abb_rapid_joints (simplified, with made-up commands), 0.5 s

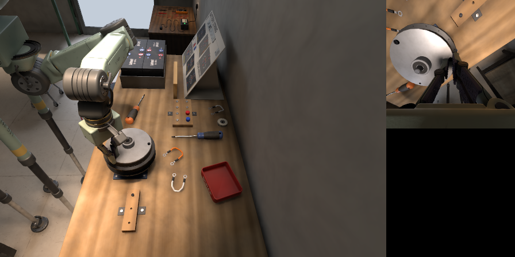R joints -4 113 78 101 65 96 -53, 517 -367 118, 0 0 -100, -75 -66 0, 8. Torso joints 595. Camera 649 -766 636, 18 66 -73, 98 -19 7
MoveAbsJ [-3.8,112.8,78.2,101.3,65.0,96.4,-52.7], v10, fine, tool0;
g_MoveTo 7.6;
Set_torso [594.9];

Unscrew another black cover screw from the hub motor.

MoveAbsJ [-2.6,112.4,78.1,100.5,65.8,96.7,-121.2], v20, fine, tool0;
g_MoveTo 0.0;
